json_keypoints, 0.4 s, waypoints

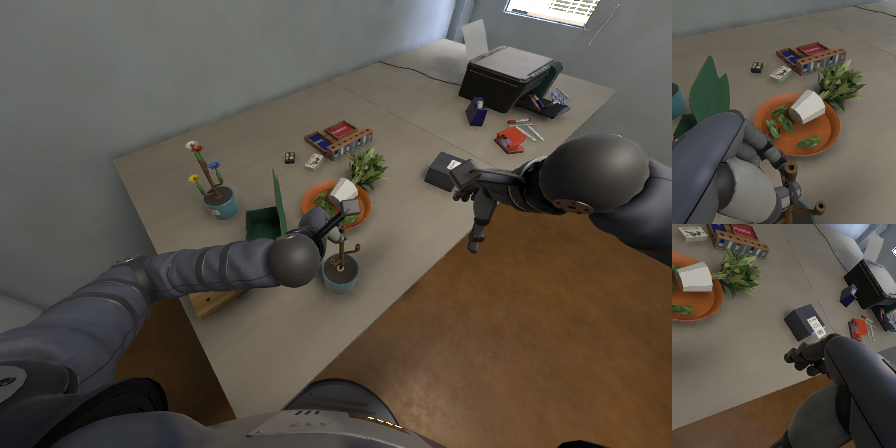R 441 -192 328, 0 0 -100, 100 0 0, 96, tips 15 -12 123, 21 106 124, 4 106 125, -13 107 122, -28 104 102. L 450 37 234, 33 -50 -80, -83 -55 0, 0, tips 16 -37 124, 16 -58 125, 7 -45 63, -10 -43 56, -22 -42 51. Base. Camera 125 9 683, 61 7 -79, 12 -99 0
{"right": {"points": [440.7, -192.0, 448.3, 382.6, -191.9, 328.3, 498.6, -192.0, 328.2], "thumb": [14.9, -12.0, 123.1], "index": [21.1, 105.6, 124.2], "middle": [3.9, 106.3, 125.3], "ring": [-12.5, 106.7, 121.6], "little": [-28.1, 104.4, 102.2]}, "left": {"points": [410.3, 96.8, 330.5, 441.9, 31.4, 234.5, 458.6, 42.4, 234.5], "thumb": [15.6, -37.2, 123.8], "index": [15.8, -58.3, 125.1], "middle": [6.5, -44.8, 62.7], "ring": [-9.9, -43.2, 55.7], "little": [-21.8, -42.0, 50.9]}, "base": [0.0, 0.0, 0.000]}

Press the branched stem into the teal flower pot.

{"right": {"points": [440.6, -191.7, 448.3, 382.5, -191.7, 328.4, 498.5, -191.8, 328.2]}, "left": {"points": [409.0, 98.7, 329.5, 440.7, 33.3, 233.5, 457.3, 44.4, 233.5], "thumb": [16.3, -49.2, 119.8], "index": [17.8, -45.5, 120.2], "middle": [6.5, -44.8, 62.6], "ring": [-10.0, -43.5, 55.6], "little": [-21.2, -41.2, 51.5]}}
